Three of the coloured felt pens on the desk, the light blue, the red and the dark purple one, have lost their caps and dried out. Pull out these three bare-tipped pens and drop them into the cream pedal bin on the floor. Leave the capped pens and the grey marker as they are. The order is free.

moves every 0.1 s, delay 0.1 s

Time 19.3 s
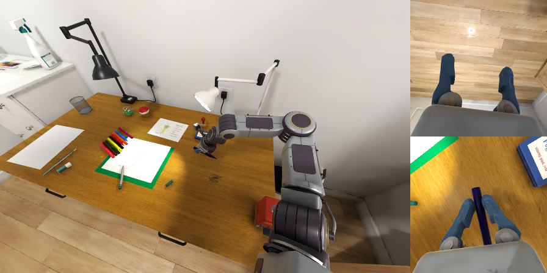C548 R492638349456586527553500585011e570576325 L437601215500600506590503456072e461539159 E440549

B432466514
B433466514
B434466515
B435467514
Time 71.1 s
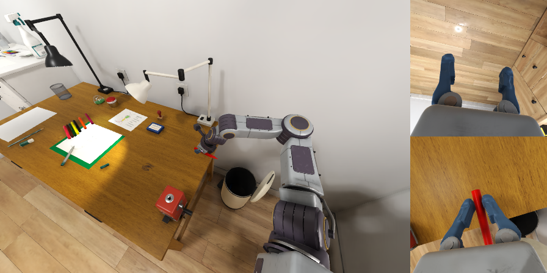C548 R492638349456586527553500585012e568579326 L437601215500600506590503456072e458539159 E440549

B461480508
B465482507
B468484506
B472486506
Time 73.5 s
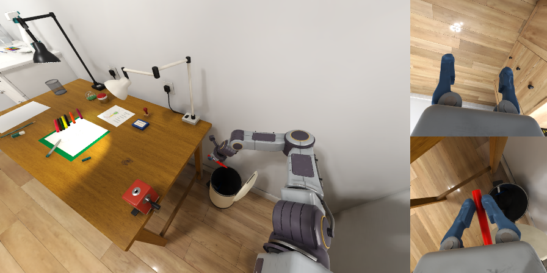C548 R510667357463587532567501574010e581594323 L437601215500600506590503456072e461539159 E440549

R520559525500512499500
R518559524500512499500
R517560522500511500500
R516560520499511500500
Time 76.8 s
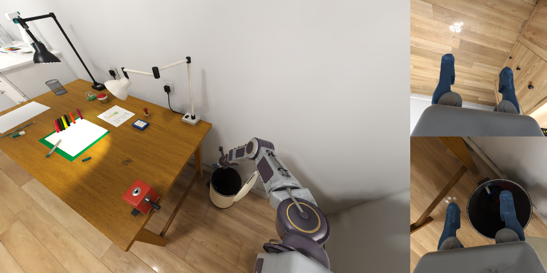C548 R523708372475588540585500553066e553608327 L437601215500600506590503456072e461539159 E440549

R482443481500490501500
R483444479500489501500
R484446479500489501500
R485452481500490501500
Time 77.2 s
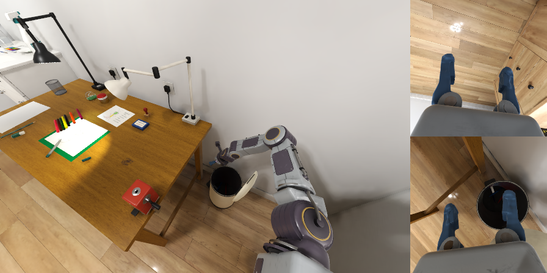C548 R517688365469588537578500563072e567594328 L437601215500600506590503456072e461539159 E440549

R487459484500491501500
R490470488500493500500
R493479492500495500500
R496488495
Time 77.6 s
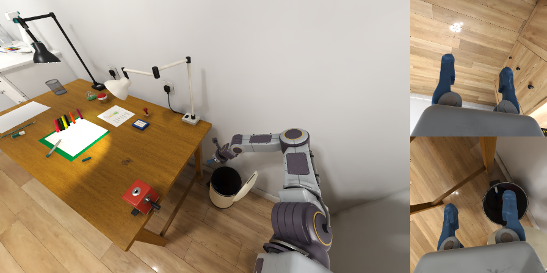C548 R512674360465587534571500571072e578593324 L437601215500600506590503456072e461539159 E440549

hold
hold
hold
hold
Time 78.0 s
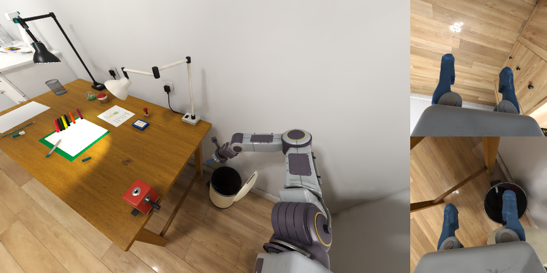C548 R512672359464587534570501572072e580594324 L437601215500600506590503456072e461539159 E440549

hold
hold
hold
hold
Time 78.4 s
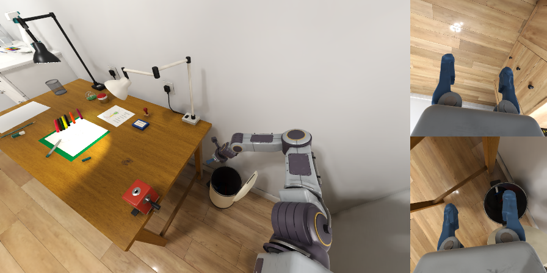C548 R512672359465587534570501572072e580594324 L437601215500600506590503456072e461539159 E440549

hold
hold
hold
hold
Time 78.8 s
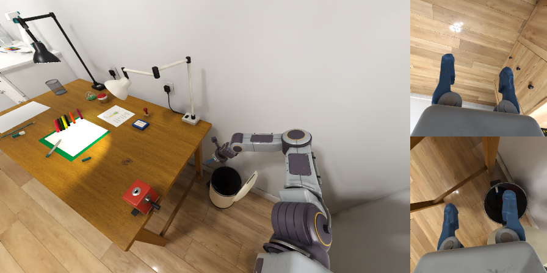C548 R512672359465587534570501572072e580594324 L437601215500600506590503456072e461539159 E440549

done
